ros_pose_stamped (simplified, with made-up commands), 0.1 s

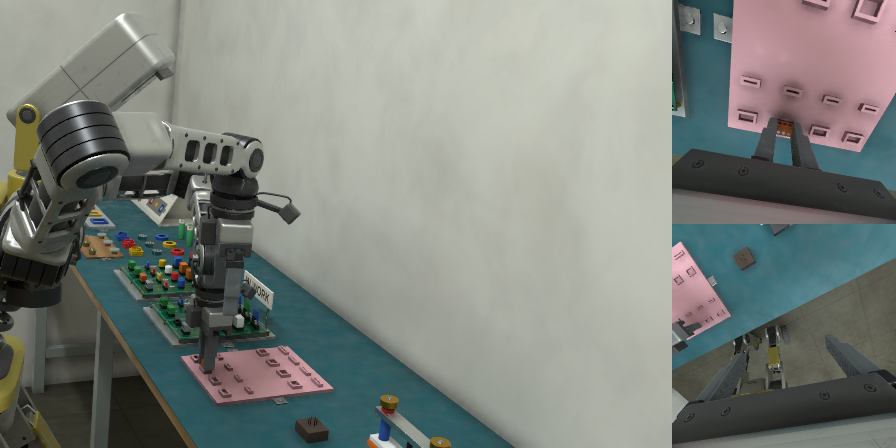R 321 -243 283, 0 0 -100, 0 -100 0, 110. L 350 76 30, 0 0 -100, 23 -97 0, 20. Base. Camera 133 -1406 695, 28 93 -24, 96 -26 12
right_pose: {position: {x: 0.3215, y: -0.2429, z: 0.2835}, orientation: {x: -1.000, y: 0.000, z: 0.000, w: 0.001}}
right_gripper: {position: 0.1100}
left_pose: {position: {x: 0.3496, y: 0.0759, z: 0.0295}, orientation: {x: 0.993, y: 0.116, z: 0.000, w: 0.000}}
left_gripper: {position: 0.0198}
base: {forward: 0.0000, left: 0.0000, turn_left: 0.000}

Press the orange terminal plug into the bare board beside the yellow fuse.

left_pose: {position: {x: 0.3493, y: 0.0763, z: 0.0294}, orientation: {x: 0.993, y: 0.117, z: 0.000, w: -0.001}}
left_gripper: {position: 0.0000}
base: {forward: -0.0001, left: 0.0000, turn_left: 0.000}
